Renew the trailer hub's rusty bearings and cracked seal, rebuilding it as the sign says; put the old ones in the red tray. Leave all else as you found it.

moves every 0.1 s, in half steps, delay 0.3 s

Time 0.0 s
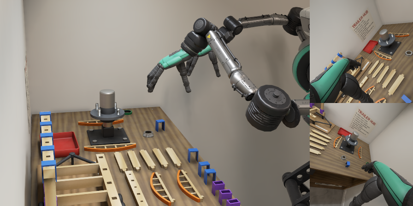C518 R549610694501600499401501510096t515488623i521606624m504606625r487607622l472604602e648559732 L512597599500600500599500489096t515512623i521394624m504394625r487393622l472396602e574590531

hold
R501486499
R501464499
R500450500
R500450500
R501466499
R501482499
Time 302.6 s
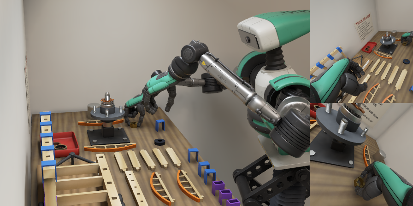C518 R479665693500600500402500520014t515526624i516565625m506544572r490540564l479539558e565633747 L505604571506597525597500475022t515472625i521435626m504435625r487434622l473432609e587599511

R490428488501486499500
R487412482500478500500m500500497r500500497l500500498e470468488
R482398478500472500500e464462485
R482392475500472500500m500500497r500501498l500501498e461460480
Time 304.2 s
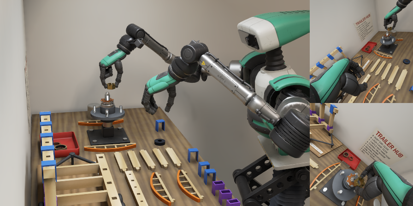C518 R458616666501600500407501464014t515526624i515565625m507545562r490542556l478542551e537610719 L505604571506597525597500475022t515472625i521435626m504435625r487434622l473432609e587599511

hold
hold
R500510500
R500522500
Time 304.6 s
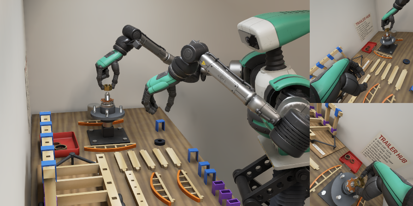C518 R455617663500600500410500457014t515526624i515565625m507545562r490543556l478542551e536610716 L505604571506597525597500475022t515472625i521435626m504435625r487434622l473432609e587599511

R501530501
R503528500
R503518500
hold
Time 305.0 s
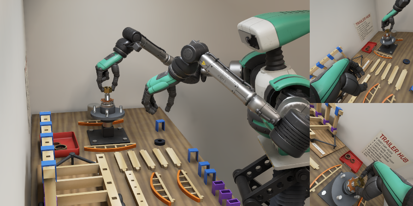C518 R455620663500600500410500457014t515526624i515565625m507545562r490543556l478542551e537611717 L505604571506597525597500475022t515472625i521435626m504435625r487434622l473432609e587599511

hold
hold
R500508500
R500516500
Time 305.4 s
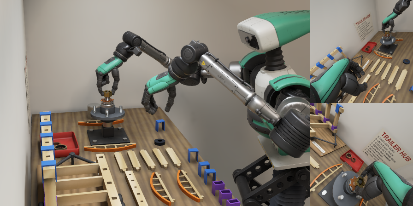C518 R455623663500600500410500457014t515526624i515566625m507545562r490543556l478542551e537614718 L505604571506597525597500475022t515472625i521435626m504435625r487434622l473432609e587599511

R501516501
hold
hold
hold
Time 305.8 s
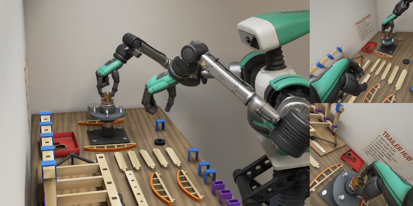C518 R455624663500600500410500457014t515527624i515566625m507545562r490543556l478542551e537614718 L505604571506597525597500475022t515472625i521435626m504435625r487434622l473432609e587599511

R501504501501542499500
R501504501500584497500e494488486
R500504500500610500500
R500504500500614500500
R500504500500614500500
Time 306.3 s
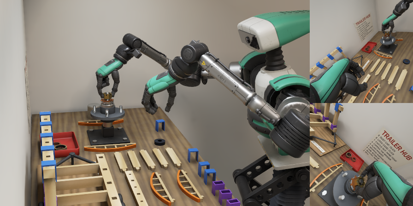C518 R455625663500600500409500459014t515527624i515566625m507545562r490543556l478542551e537615718 L505604571506597525597500475022t515472625i521435626m504435625r487434622l473432609e587599511

R500504500500606500500e481464421
R501504501501570499500
R501502501501532499500
hold
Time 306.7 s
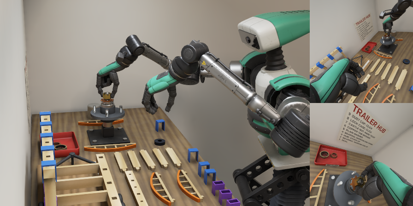C518 R455625663500600500404500529013t514527624i515566625m507545562r490543556l478542551e534611709 L505604571506597525597500475022t515472625i521435626m504435625r487434622l473432609e587599511

hold
hold
R500500500500500500500
hold
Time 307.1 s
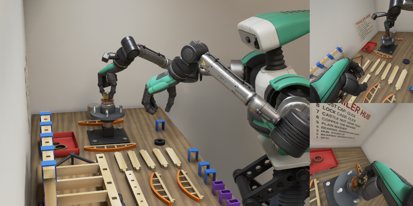C518 R455625663500600500424500565014t514527624i515566625m507545562r490543556l478542551e533607701 L505604571506597525597500475022t515472625i521435626m504435625r487434622l473432609e587599511

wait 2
Rt502510498i502489497
R500502500t500502500i500498500
Rt500499500i500501500
Rt500499500i500502500
Rt500498500i500502500
R501502501t500498500i500502500
R501500501t500493500i500507500m500499503r500498502l500499502
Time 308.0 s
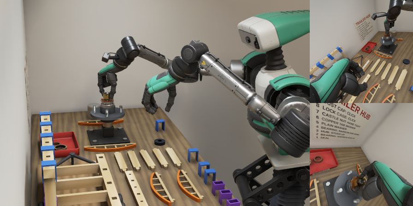C518 R455625663500600500424500565016t514525624i515567625m507545562r490543556l478542551e533607701 L505604571506597525597500475022t515472625i521435626m504435625r487434622l473432609e587599511

Rt501493500i500508500m500498507r500497504l500499503
Rt501494500m500499509r500498506l501497504
Rm500499507l501499505
Rm500500505r500500503
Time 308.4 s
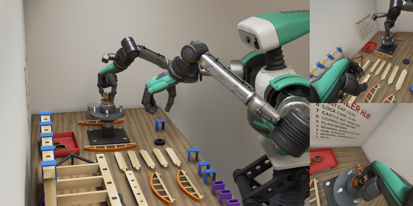C518 R455625663500600500424500565023t514521624i515573625m507544564r490542557l478541552e533607702 L505604571506597525597500475022t515472625i521435626m504435625r487434622l473432609e587599511

Rr500500502l500500503
Rr500500502
Rr500500502l500500502
R496498502r500500502
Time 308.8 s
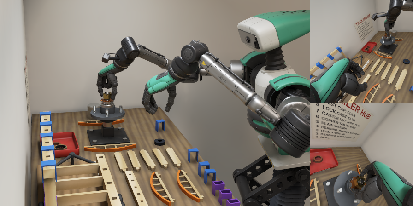C518 R455625663500600500424500565028t515517624i515577625m507543572r490540562l479539557e533607702 L505604571506597525597500475022t515472625i521435626m504435625r487434622l473432609e587599511

R489494506r500500502
R479494508500498500500
R472496504500496500500
R466498501500494500500
R463498507501492501500
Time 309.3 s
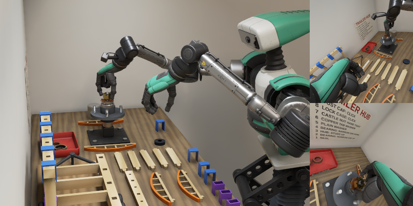C518 R454625663500600500424500565028t515517624i515577625m507543574r490540566l478539559e533607701 L505604571506597525597500475022t515472625i521435626m504435625r487434622l473432609e587599511

R466500518501490501500t501506500
R477502530500490500500t500508500
R490500540499492501500t497510500
R507500542500492500500t494510499
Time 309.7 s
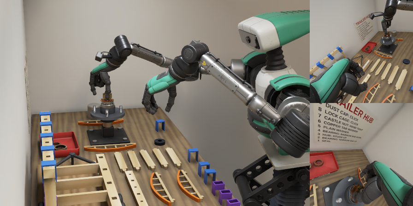C518 R447624663500600501421500561035t517510625i515577625m507543574r490540566l478539559e533604697 L505604570506597525597500475022t515472625i521435626m504435625r487434622l473432609e587599511

R524502536500490500500t489507499
R537504519500490500500t487499500
R540502499500490500500t490493500
R533500479500490500500t495491501
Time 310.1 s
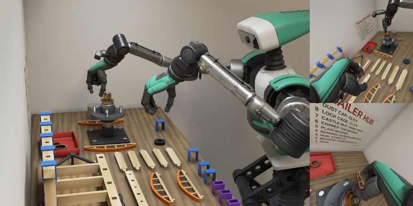C518 R445624669500600500418500557020t522525624i515577625m507543574r490540566l478539559e533604700 L505604570507597525597500475022t515472625i521435626m504435625r487434622l473432609e587599511

R520500467500490500500t500492501
R505502463501490499500t504496501
R491500463500490500500t507497501
R475500471500490500500t508499500
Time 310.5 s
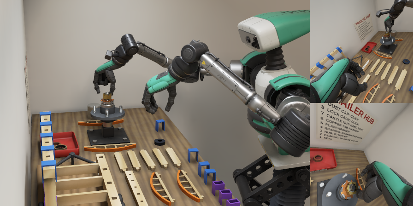C518 R452624669499600500414500551026t509520624i515577625m507543574r490540566l478539559e534608708 L505603571506597525597500475022t515472625i521435626m504435625r487434622l473432609e587599512

R466500481500492500500t509502500
R460500498500492500500t508506500
R464500515499492501500t505509500
R477500530499492501500t501510499
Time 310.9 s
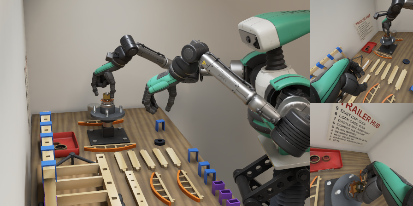C518 R450625663500600500411500545036t512509624i515577625m507543574r490540566l478539559e533608704 L505603571506597525597500475022t515472625i521435626m504435625r487434622l473432609e587599511

R491500538500492500500t498509499e505498530
R507500539501490501500t494507499
R521500533501490501500t491502500
R534502519500490500500t489496501
